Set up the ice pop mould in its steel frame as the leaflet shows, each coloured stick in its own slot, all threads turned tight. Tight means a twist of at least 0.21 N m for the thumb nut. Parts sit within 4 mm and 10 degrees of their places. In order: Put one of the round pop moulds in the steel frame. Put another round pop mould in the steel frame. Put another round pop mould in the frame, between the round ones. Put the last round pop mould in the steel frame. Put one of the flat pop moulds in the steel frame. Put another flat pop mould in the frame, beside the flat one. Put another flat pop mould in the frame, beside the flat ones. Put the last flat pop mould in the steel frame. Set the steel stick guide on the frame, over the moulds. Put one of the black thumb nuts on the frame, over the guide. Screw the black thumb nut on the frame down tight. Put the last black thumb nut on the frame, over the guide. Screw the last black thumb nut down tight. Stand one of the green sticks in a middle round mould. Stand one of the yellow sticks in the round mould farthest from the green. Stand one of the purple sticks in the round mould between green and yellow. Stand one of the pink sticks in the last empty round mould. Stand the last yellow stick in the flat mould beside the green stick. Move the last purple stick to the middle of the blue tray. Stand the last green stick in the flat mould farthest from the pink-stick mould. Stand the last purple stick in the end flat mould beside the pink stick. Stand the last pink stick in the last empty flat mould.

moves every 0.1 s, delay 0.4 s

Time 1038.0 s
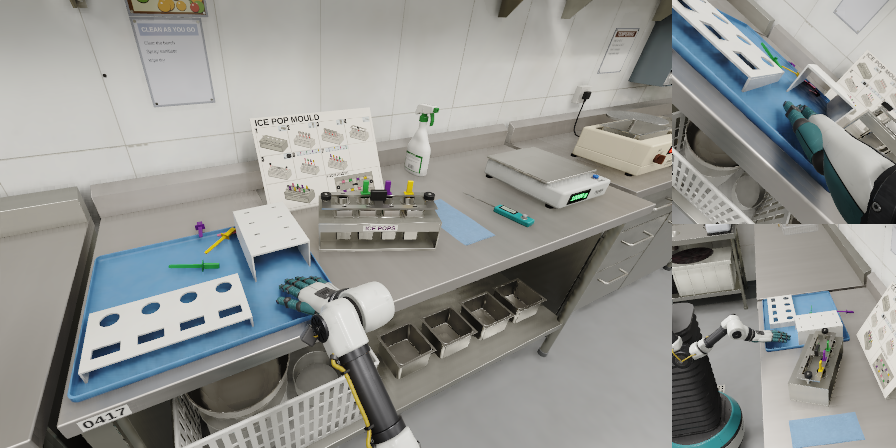C533 R487642369483597516439477576030t556604574i527643597m505654602r482645598l460623585e535635275 E472531

R508496484498500498500
R508496484498500498500
R508496485
R507497487499500499500
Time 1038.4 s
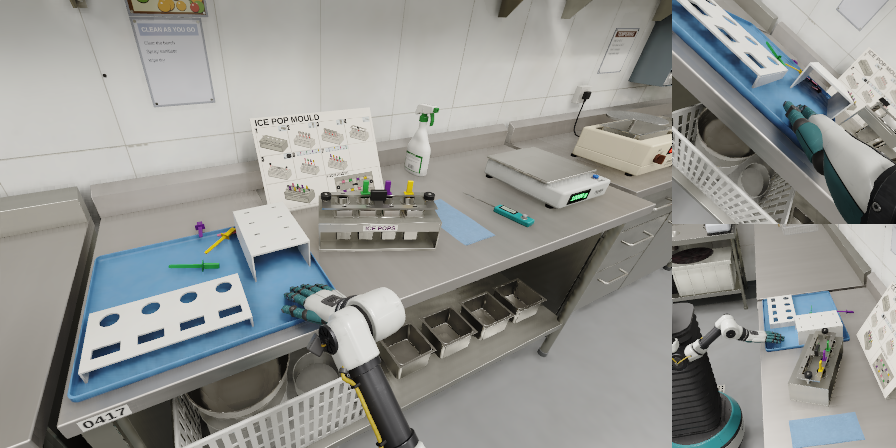C533 R491641362485598514439480577030t556604574i527643597m505654602r482645598l460623585e539636272 E472531

R506497489498500499500
R505497490498500499500
R502498493499500499500
R500498497
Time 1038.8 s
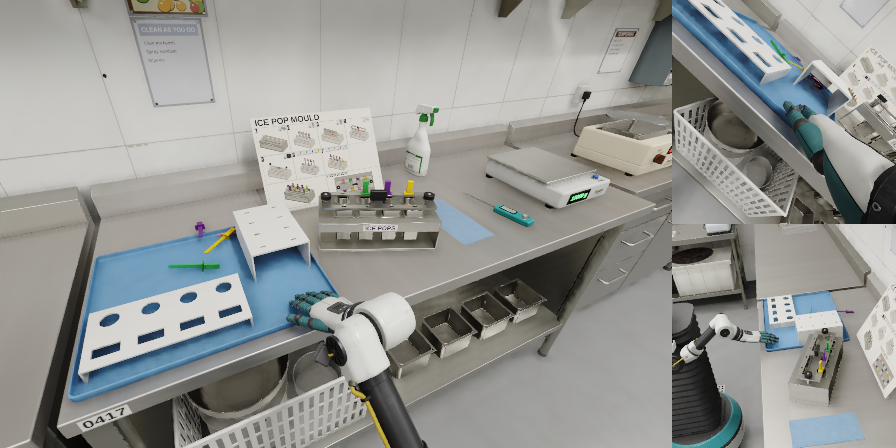C533 R495641356487598512438483577030t556604574i527643597m505654602r482645598l460623585e543637269 E472531

R499494499
R499490500
R500488499
R501487497
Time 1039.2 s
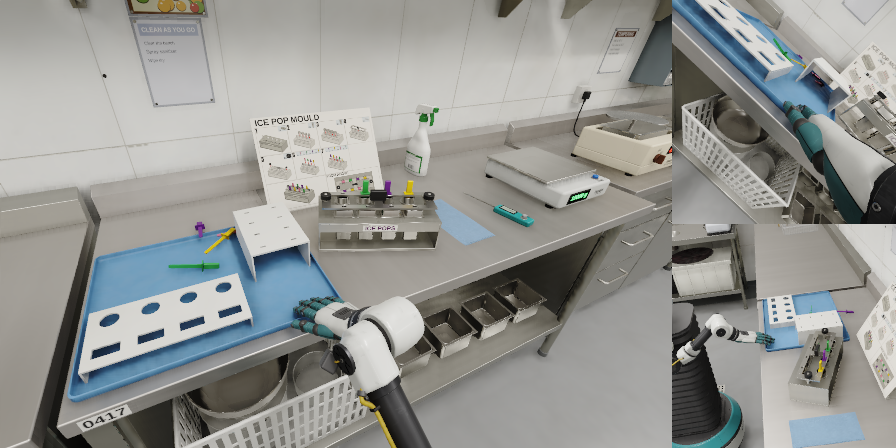C533 R497640353488599510438485577030t556604574i527643597m505654602r482645598l460623585e544637268 E472531

R504484494
R506482492
R504487493
hold
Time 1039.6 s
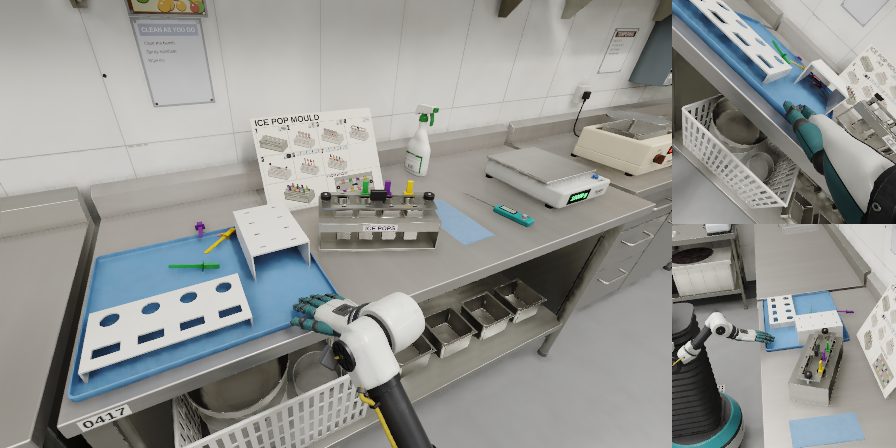C533 R497637353488599510438485577030t556604574i527643597m505654602r482645598l460623585e545636270 E472531

hold
hold
R499498499
hold
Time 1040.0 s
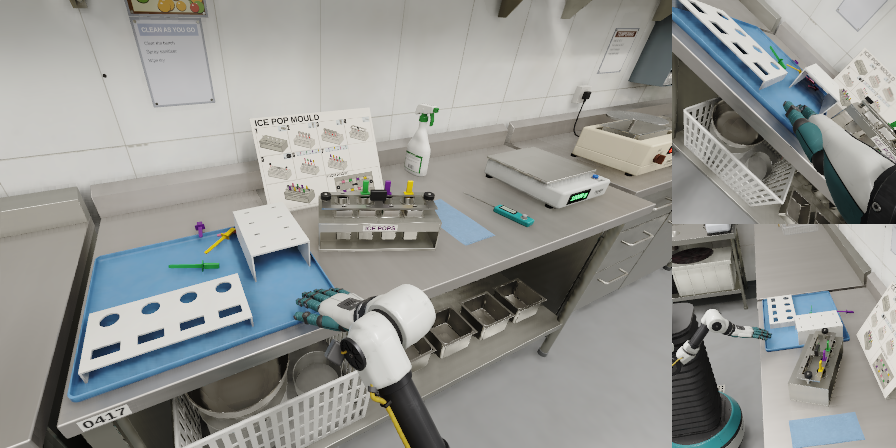C533 R499631350488599510438485577030t556604574i527643597m505654602r482645598l460623585e547635271 E472531

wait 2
R494502507501500500500
R488506515503501500500
R484508520504501500500
R483508522504501501500
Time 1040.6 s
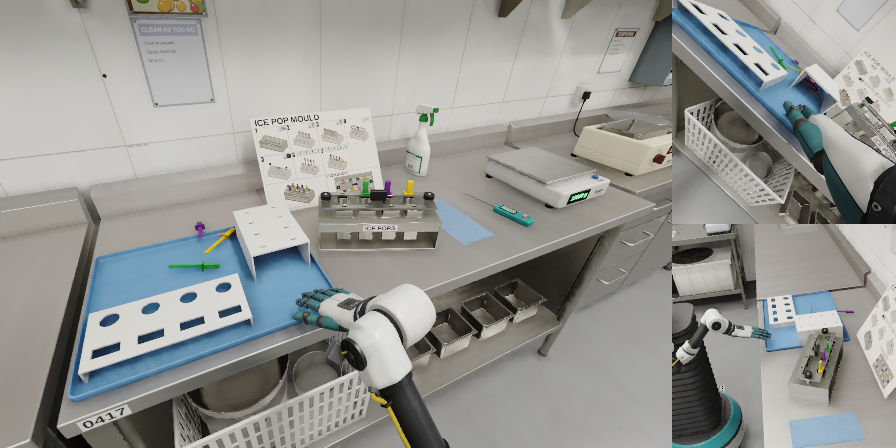C533 R499631350488599510438485577030t556604574i527643597m505654602r482645598l460623585e548635271 E472531

R484506523504500502500
R485505524504500502500
R485504525504500503500
R485504524504500503500
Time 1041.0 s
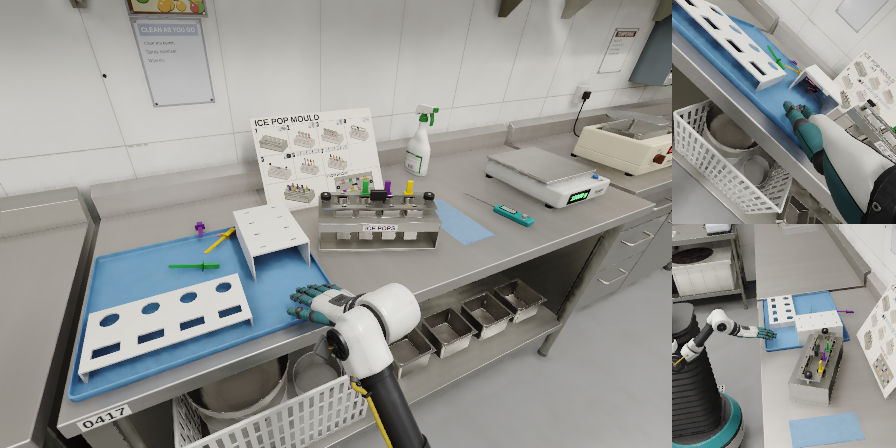C533 R493635358488598514439482577030t556604574i527643597m505654602r482645598l460623585e538636272 E472531

R485504523504500503500
R485503524504500503500
R485503524504500502500
R485503524503501502500
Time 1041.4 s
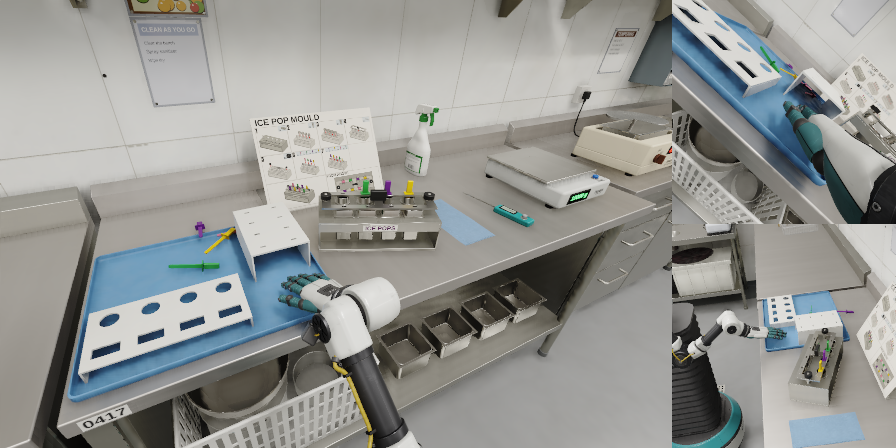C533 R487637369484597518440476576030t556604574i527643597m505654602r482645598l460623585e533634277 E472531

R484502524503501503500
R484501524503500503500
R485501524503500502500
R485502524503500502500
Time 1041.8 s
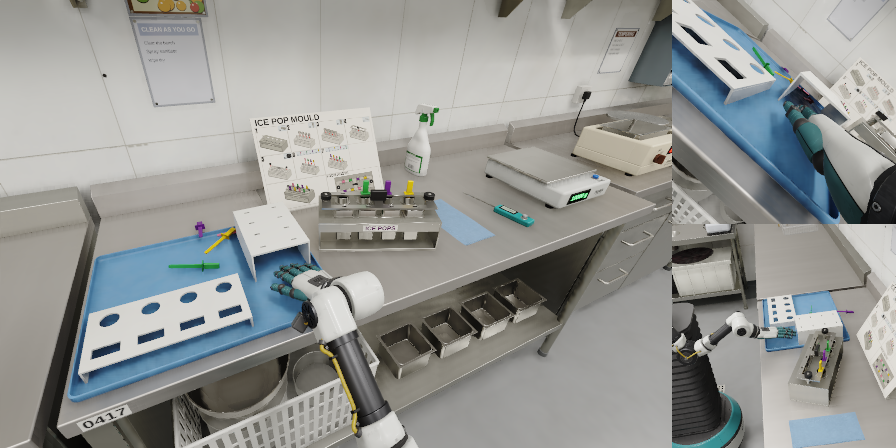C533 R481639380481596523441470575030t556604574i527643597m505654602r482645598l460623585e528632282 E472531

R485502524503500501500
R485501523503500501500
R486500522503500502500
R487500520
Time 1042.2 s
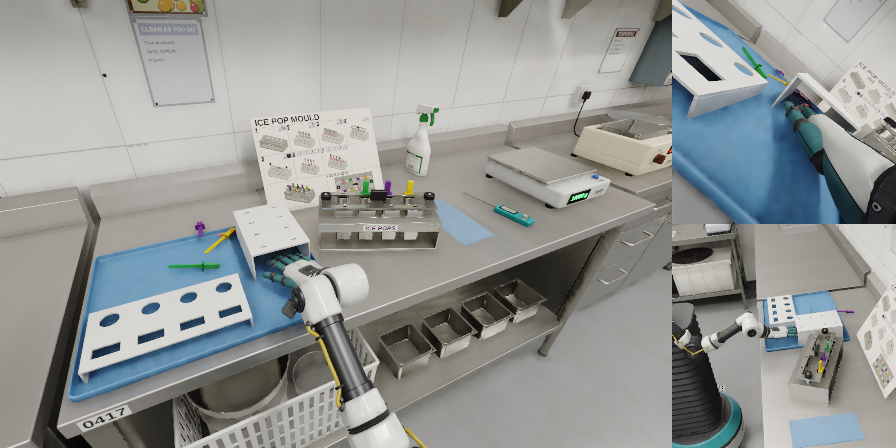C533 R474641391478594526442466574030t556604574i527643597m505654602r482645598l460623585e523627289 E472531

R489499517
R490498515502500501500
R491499513
R492499512501501500500
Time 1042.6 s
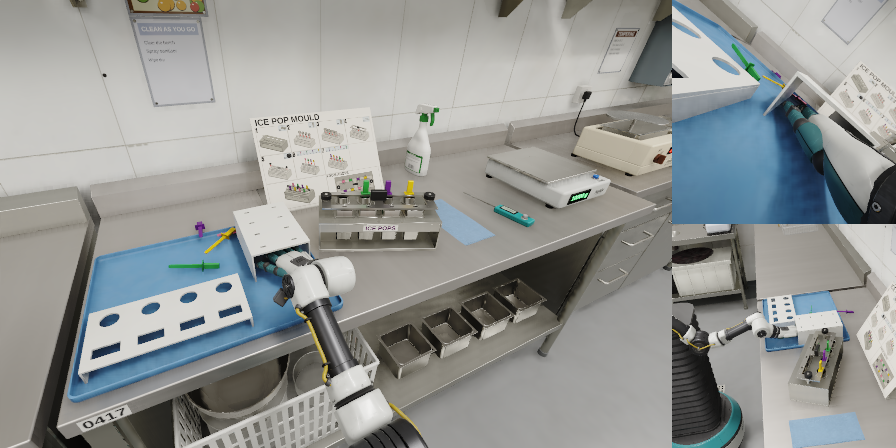C533 R469642401476593529443463573030t556604574i527643597m505654602r482645598l460623585e518622296 E472531

R495500506498501498500
R499502501496500496500
R501503498495500496500
R501503497495500496500
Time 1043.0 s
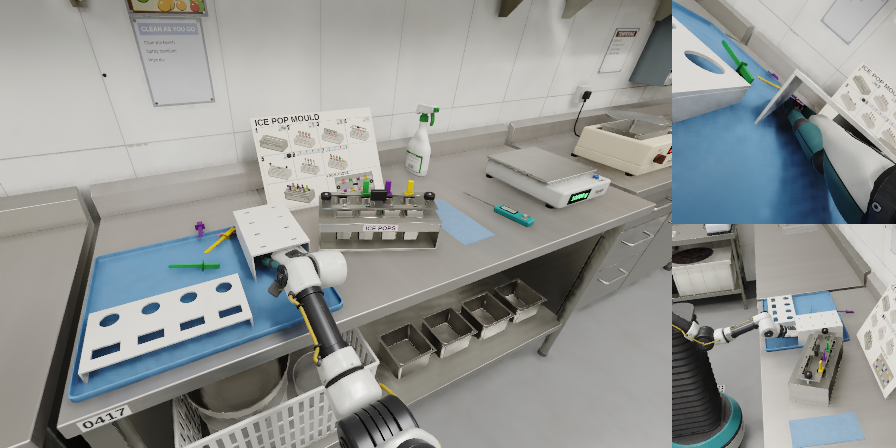C533 R465642407475592530443461573030t556604574i527643597m505654602r482645598l460623585e514617301 E472531

R501501497m500500499
Rm500499501
R500501498499500499500m500498502
Rm500497504
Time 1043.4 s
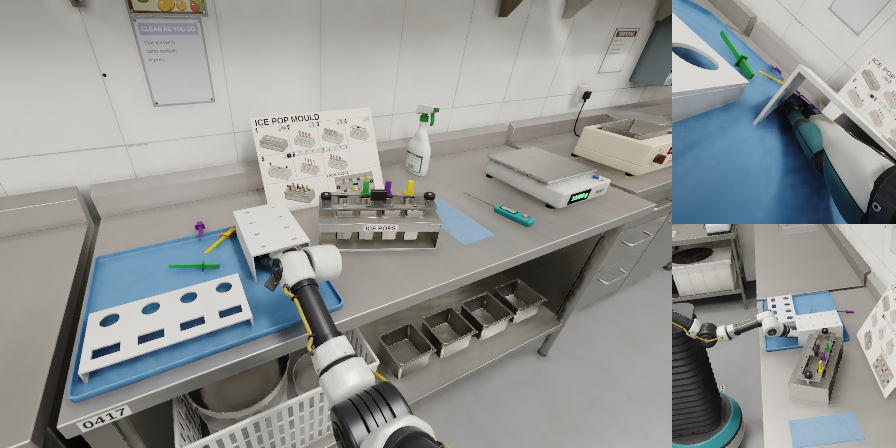C533 R465644407480595524441469575030t556604574i527643597m505655600r482645598l460623585e513614303 E472531

Rm500496505
hold
Rm500494506
Rm500494507
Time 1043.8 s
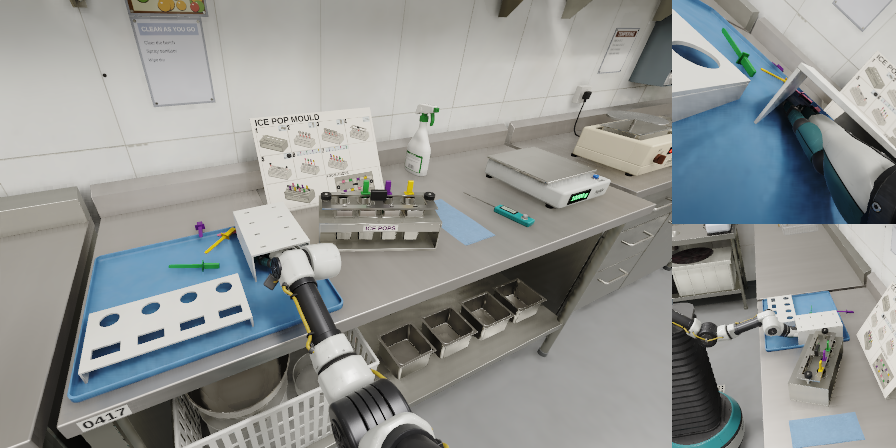C533 R465644407481595523441470575031t556604574i527643597m504656598r482645598l460623585e512614303 E472531

hold
Rm500495506
R500500498m500494507
R502500495m500493508
R504500492
R505500490m500493508
R505500490m500493508
R505500489m500493508
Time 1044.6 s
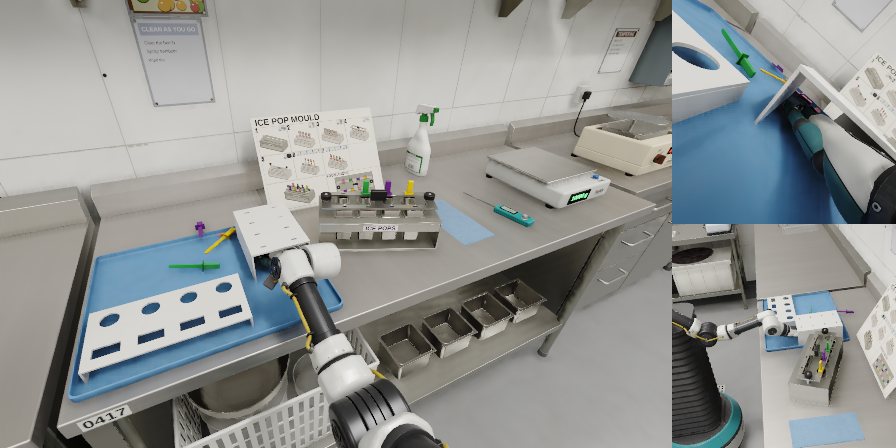C533 R465644407481595523441470575030t556604574i527643597m504655600r482645598l460623585e513615303 E472531

R505500489
R506499488m501495505
R507499487498500499500
R507499487
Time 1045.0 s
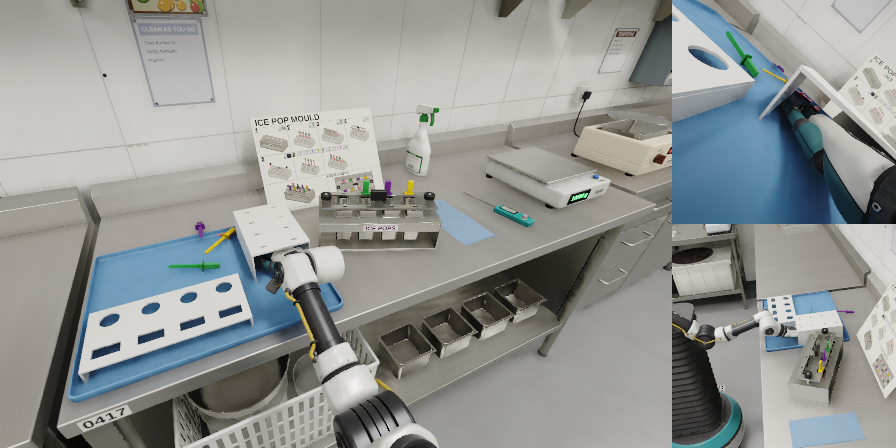C533 R467644403481595523441470575029t556604574i527643597m504652603r482645598l460623585e514618300 E472531

R505499489m501496504
R503500493
Rm501497503
hold
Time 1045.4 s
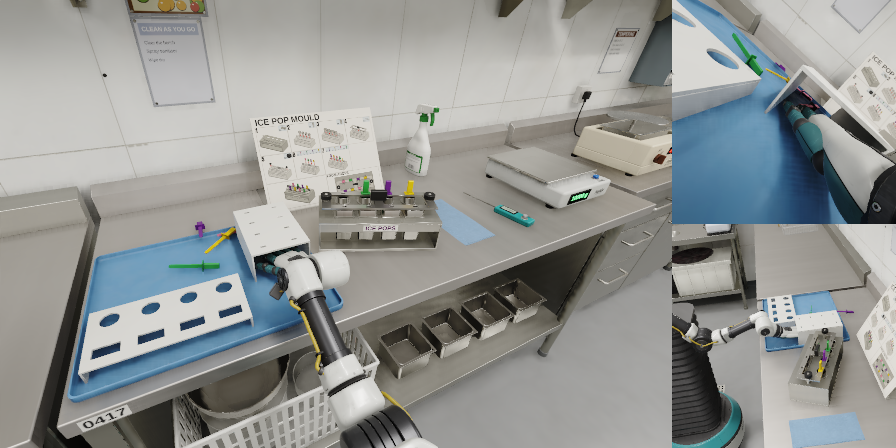C533 R470644399481596522441471575029t556604574i527643597m504652604r482645598l460623585e516621297 E472531

Rm500497503
hold
Rm500497503
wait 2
R497496498502505503500m500497503
R493493499503511507500
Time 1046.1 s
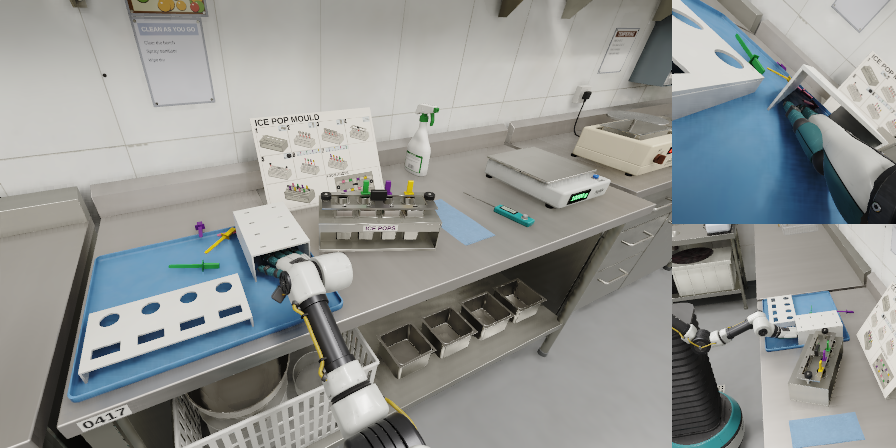C533 R471644397481596522441471576029t556604574i527643597m505653602r482645598l460623585e518622295 E472531

R489492503503515509500
R486492508503514508500m500502498
R487496511502510506500m500503497
R488497513501506505500
R490498514501504503500
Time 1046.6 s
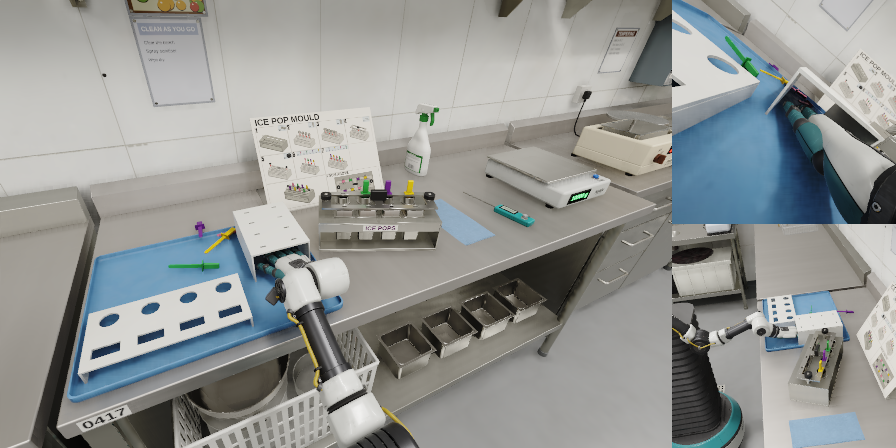C533 R468642398477593527454465582028t556604574i527643597m505650605r482645598l460623585e515624292 E472531

R491498514501503503500
R491499514501502503500
R491499515501502503500
R492499512501502503500
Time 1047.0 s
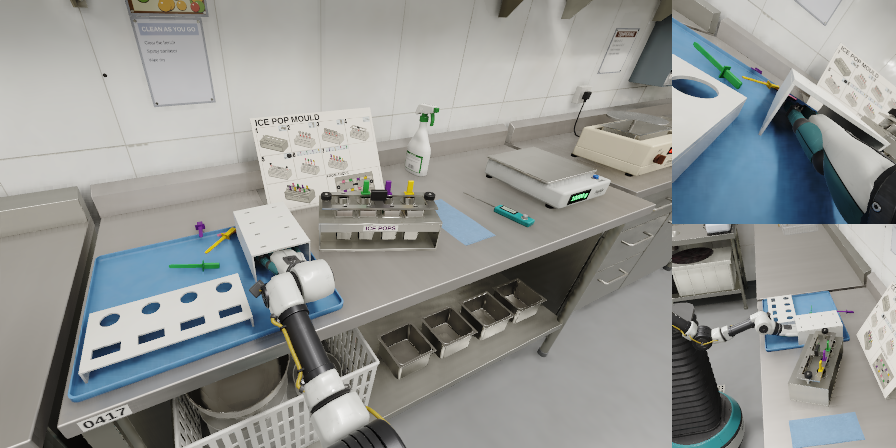C533 R463642404473591531466461585029t556604574i527643597m505653602r482645598l460623585e510621294 E472531

R493499510501501503500
R494500509501500504500
R494500509501500504500
R494500508501500504500
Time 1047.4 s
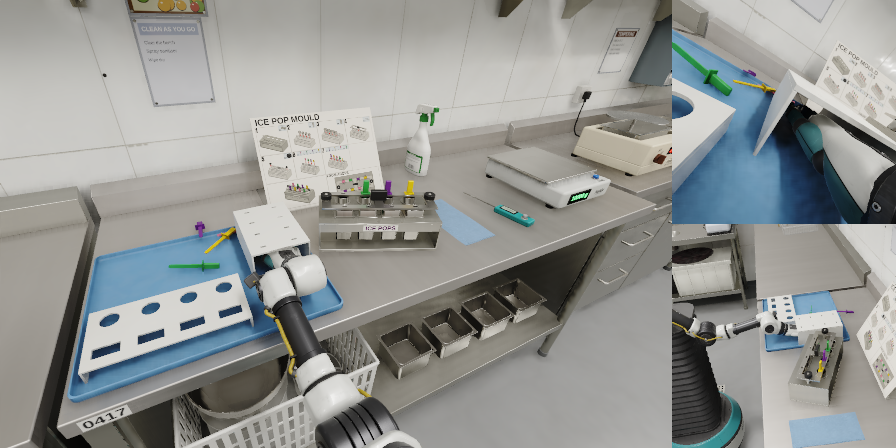C533 R460642410470590533470459586029t556604574i527643597m505653602r482645598l460623585e508616299 E472531

R494499508501500504500
R495499507501500504500
R496498506501500504500
R496499505500500504500
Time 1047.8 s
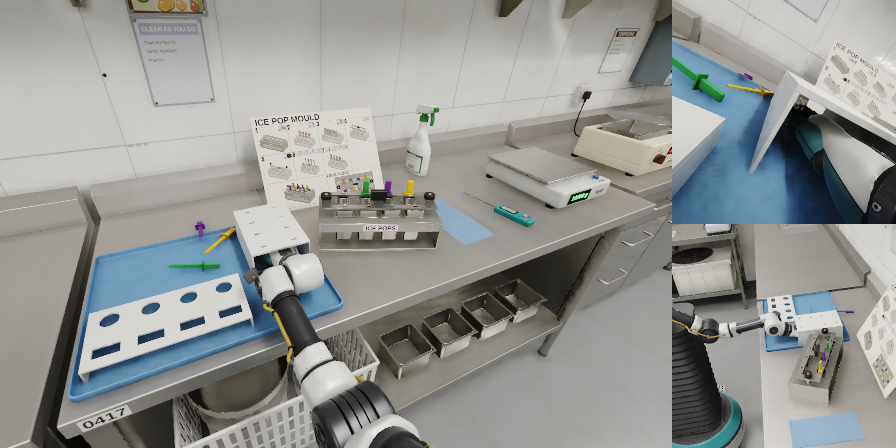C533 R457643415465587534473456586029t556604574i527643597m505653602r482645598l460623585e506612302 E472531

R495499504500500505500
R495498504500500505500
R496499504500499504500
hold
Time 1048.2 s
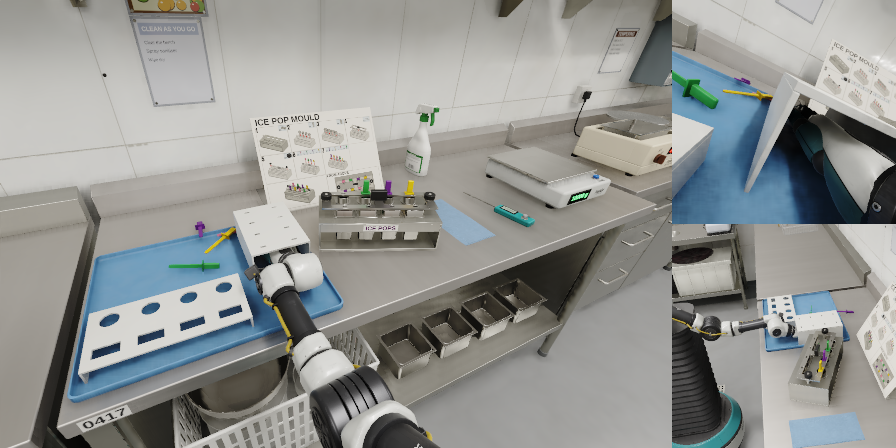C533 R455643418460585534475454585029t556604574i527643597m505653602r482645598l460623585e506608305 E472531

hold
R499498498
hold
R499499498500501499500
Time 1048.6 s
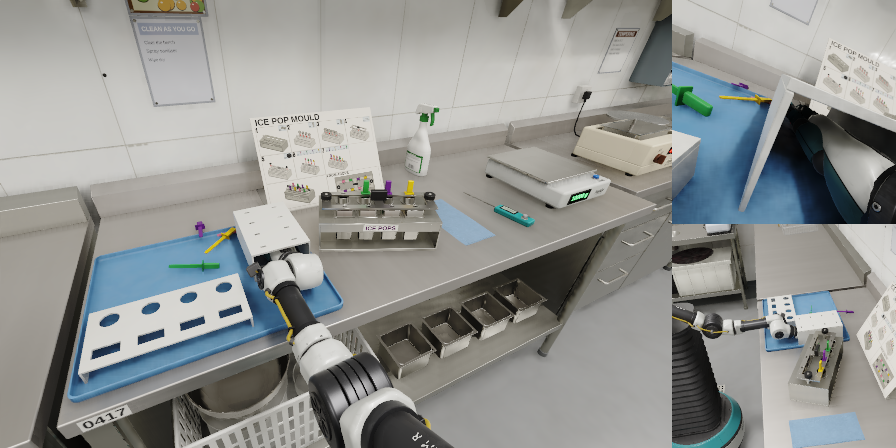C533 R453643420455583534477453585030t556604574i527643597m505653602r482645598l460623585e506605308 E472531

R500500498499501497500
R500500498499501496500
R500500498499501497500m499499501
hold
R500500498
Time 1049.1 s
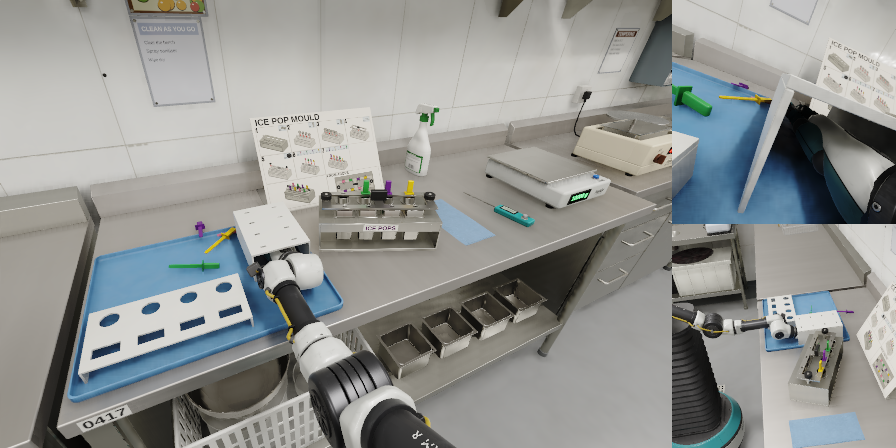C533 R453644420456583534477453585030t556604574i527643597m505654601r482645598l460623585e505605308 E472531

Rm499498503
hold
Rm499496505
Rm499496504
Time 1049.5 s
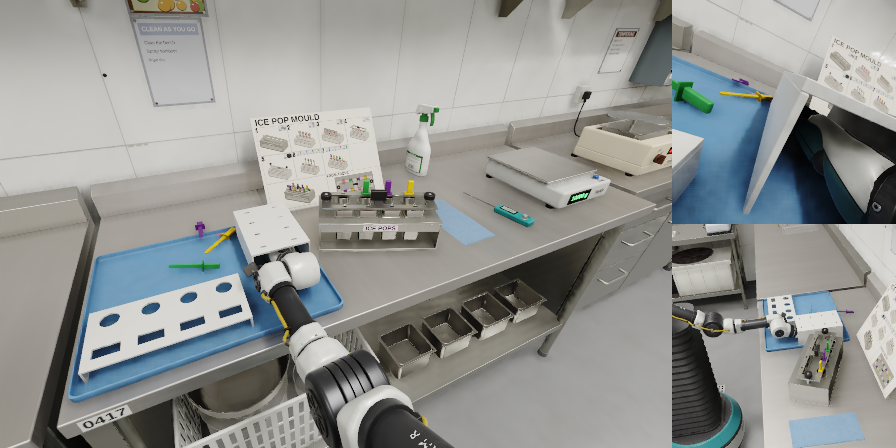C533 R453644420459585534477455586030t556604574i527643597m505655600r482645598l460623585e504605308 E472531

Rm499495505
hold
Rm498496505
Rm498496505
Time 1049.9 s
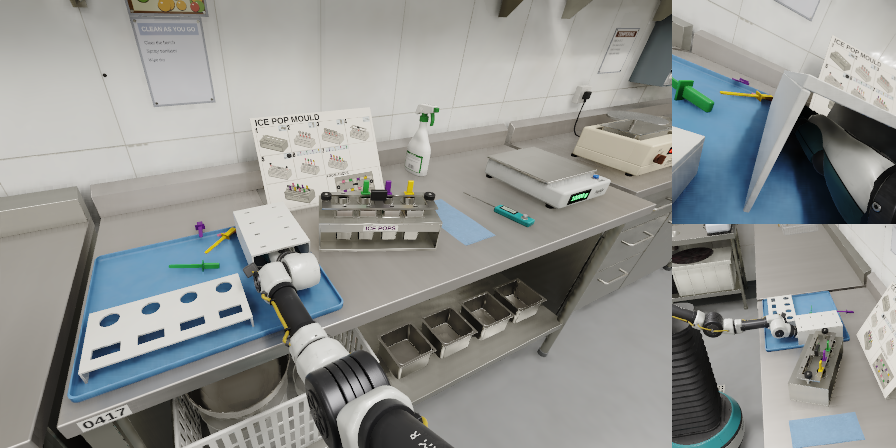C533 R453644420459585534477454586031t556604574i527643597m505655600r482645598l460623585e504605308 E472531

R500499498499500499500m498496506
R501499496m498495506
R502499494498500498500m498496505
R503499493498500497500m498494506
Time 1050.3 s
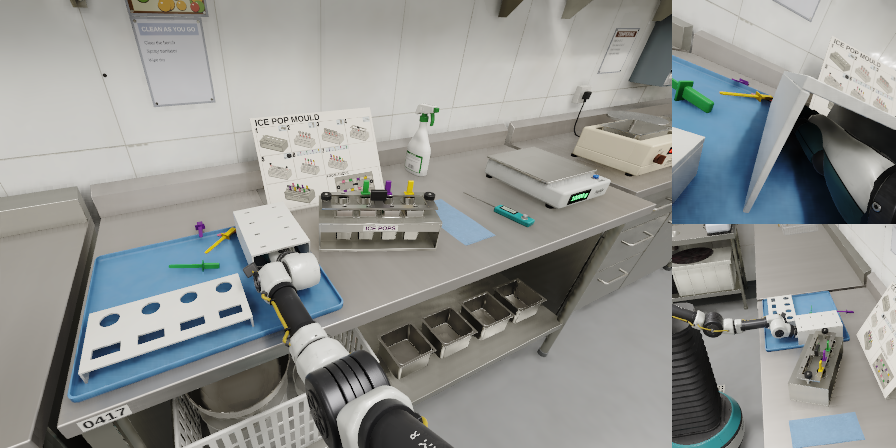C533 R453644420459585534477454586030t556604574i527643597m505655600r482645598l460623585e504605308 E472531

R504500492498500497500m498495505
R504500492499501497500
R503498493499501497500
R502498492m500499501
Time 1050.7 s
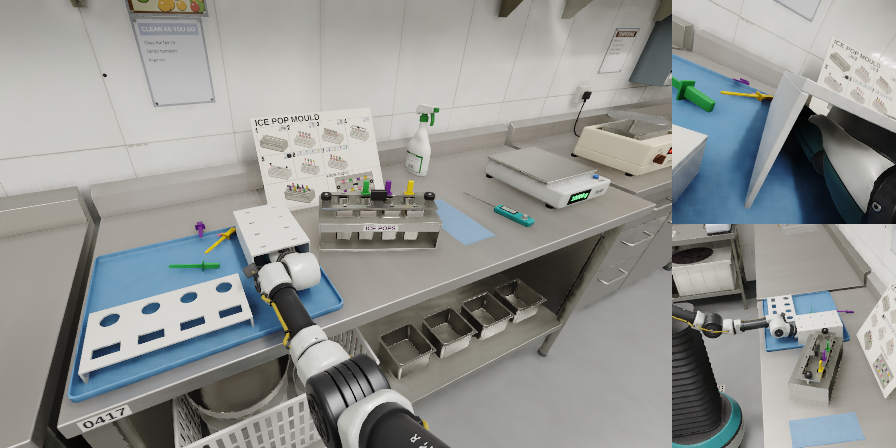C533 R454644419461586534476455586030t556604574i527643597m504654601r482645598l460623585e505607307 E472531

R503497492499500498500
R503497491499499498500m501501498
R504495491499499498500m501503497
R504496490499500498500
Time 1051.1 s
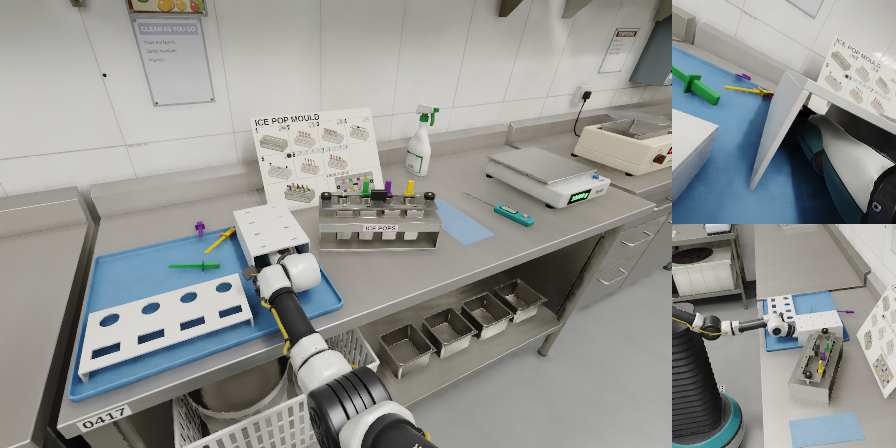C533 R456644416465588533475457587028t556604574i527643597m503651605r482645598l460623585e505610304 E472531

R504497490499500498500
R503497491499500498500
R503497492499500498500
hold
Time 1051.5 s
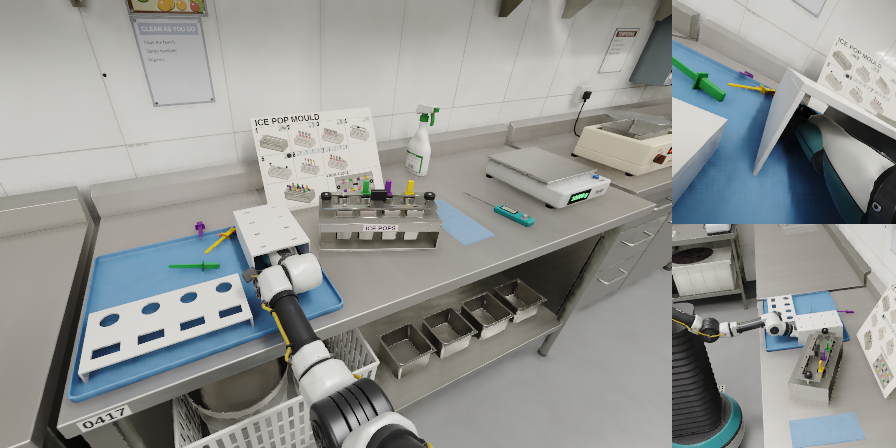C533 R458644413467589531473459587029t556604574i527643597m504653603r482645598l460623585e507613301 E472531

hold
hold
hold
hold
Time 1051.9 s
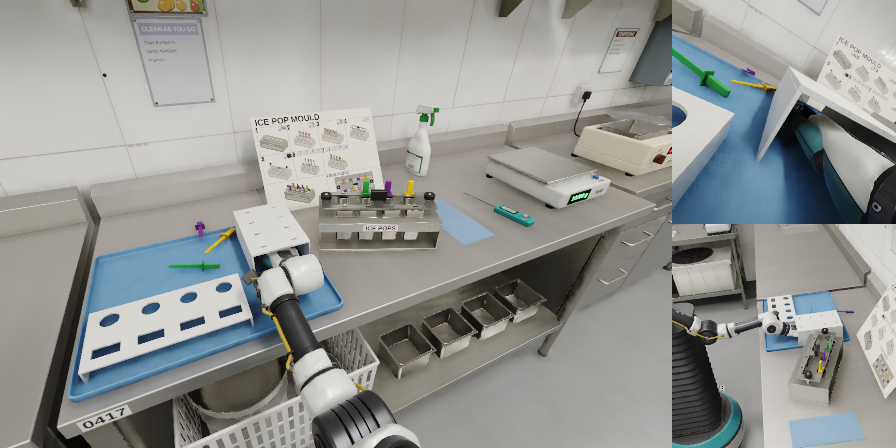C533 R459643410469590530472461588030t556604574i527643597m504653602r482645598l460623585e507616299 E472531

hold
hold
R502498493
R505498487499499499500
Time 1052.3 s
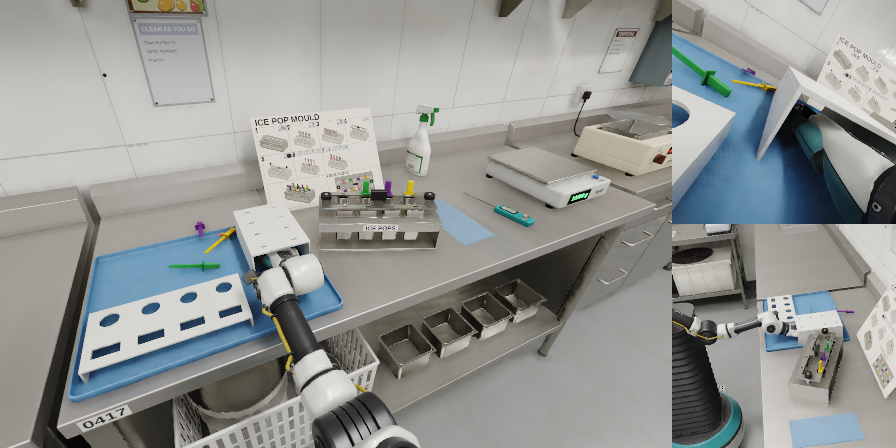C533 R459643410470590530472461588030t556604574i527643597m504653602r482645598l460623585e507615299 E472531

R507497483
R508496483499499499500
R508498483499499498500
R507497483498499498500
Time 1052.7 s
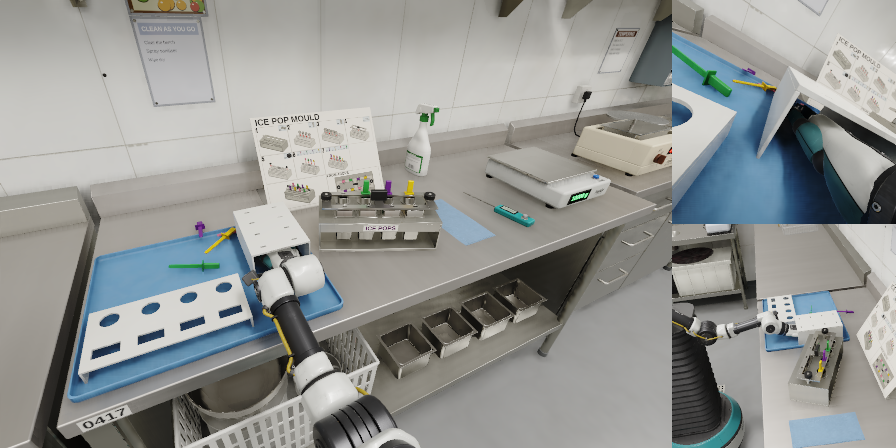C533 R460643407470591529471462588030t556604574i527643597m504653602r482645598l460623585e508617297 E472531

R507497483
R507497484499499499500
R508498483499499498500
R508496484498499498500
